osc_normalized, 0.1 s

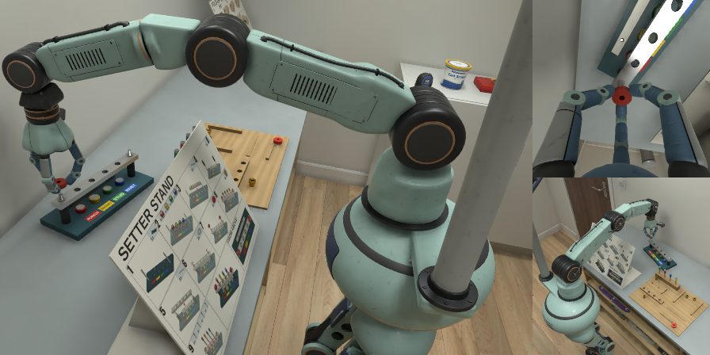R 691 57 127, -1 0 -100, -98 21 1, 23, tips 0 -19 146, 18 11 146, -17 10 146. Base. Camera 172 728 688, 10 -83 -56, -98 -18 10

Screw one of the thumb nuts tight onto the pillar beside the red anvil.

[0.002, 0.001, -0.004, 0.000, 0.000, 0.000, 0.87, 0.000, 0.000, 0.000, 0.000, 0.000, 0.000, 0.000, 0.000, 0.000, 0.000, 0.000, 0.000]
